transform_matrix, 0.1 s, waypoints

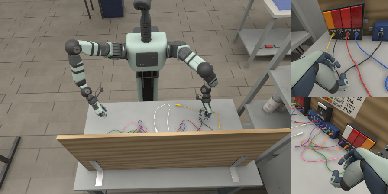R 403 -287 147, -11 41 -91, 97 26 0, 10, tips 14 24 91, 14 55 92, 5 37 62, -8 34 55. L 421 374 76, 33 -46 -83, -72 -69 10, 10, tips 14 -24 90, 14 -56 91, 5 -36 63, -8 -34 55. Base. Camera 1077 -1 1247, -59 -1 -81, 2 100 -3
right matrix: -0.235 0.965 -0.112 0.403 0.875 0.261 0.408 -0.287 0.423 -0.002 -0.906 0.147; gripper: 0.010; thumb: 0.014 0.024 0.091; index: 0.014 0.055 0.092; middle: 0.005 0.037 0.062; ring: -0.008 0.034 0.055
left matrix: 0.611 -0.721 0.326 0.421 -0.565 -0.686 -0.458 0.374 0.554 0.095 -0.827 0.076; gripper: 0.010; thumb: 0.014 -0.024 0.090; index: 0.014 -0.056 0.091; middle: 0.005 -0.036 0.063; ring: -0.008 -0.034 0.055
base: 0.000 0.000 0.000

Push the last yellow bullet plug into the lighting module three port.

right matrix: -0.235 0.965 -0.112 0.403 0.876 0.260 0.407 -0.286 0.422 -0.002 -0.907 0.147; gripper: 0.011; middle: 0.005 0.037 0.061; ring: -0.008 0.034 0.054
left matrix: 0.311 -0.936 0.165 0.347 -0.779 -0.350 -0.520 0.322 0.545 0.034 -0.838 0.071; thumb: 0.014 -0.024 0.091; index: 0.014 -0.055 0.091
